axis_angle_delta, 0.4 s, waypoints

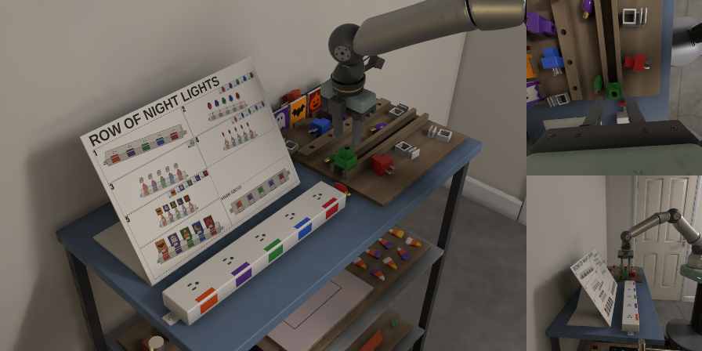R 657 -88 975, -5 -10 -99, -90 44 0, 38. Base. Camera 493 1015 1703, 24 -76 -61, -95 -30 0

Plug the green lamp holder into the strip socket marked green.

position: -0.1 -0.3 -4.0; rotation: -0.86 0.49 -0.15 3.5
base: 0.0 0.0 0.0
